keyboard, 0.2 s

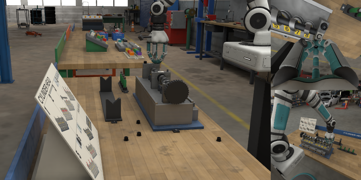R 113 276 1585, 0 100 0, 42 0 91, 8, tips 0 -12 146, 12 -5 147, 7 10 146, -6 9 146, -11 -3 146. Base. Camera 466, 0 26 96, 100 -1 0

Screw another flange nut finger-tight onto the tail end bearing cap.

> e22 x8 ring 0 0 -1 little 0 -1 0
